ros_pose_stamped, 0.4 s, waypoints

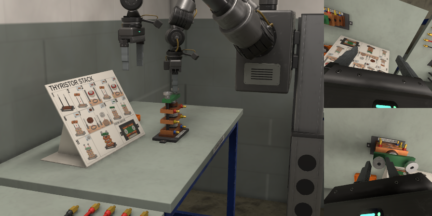R 415 -47 191, 0 0 -100, -35 94 0, 41. L 450 310 328, 0 0 -100, 0 100 0, 110. Base. Camera -77 1575 487, 31 -92 -22, -95 -32 0
right_pose: {position: {x: 0.4150, y: -0.0473, z: 0.1913}, orientation: {x: -0.178, y: 0.984, z: -0.001, w: 0.000}}
right_gripper: {position: 0.0410}
left_pose: {position: {x: 0.4497, y: 0.3104, z: 0.3280}, orientation: {x: 0.000, y: -1.000, z: 0.000, w: 0.001}}
left_gripper: {position: 0.1100}
base: {forward: 0.0000, left: 0.0000, turn_left: 0.000}

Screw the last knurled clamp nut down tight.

right_pose: {position: {x: 0.4133, y: -0.0456, z: 0.1925}, orientation: {x: -0.175, y: 0.985, z: -0.001, w: -0.001}}
left_pose: {position: {x: 0.4491, y: 0.3113, z: 0.3277}, orientation: {x: 0.000, y: -1.000, z: 0.000, w: 0.000}}
base: {forward: 0.0001, left: 0.0000, turn_left: 0.000}
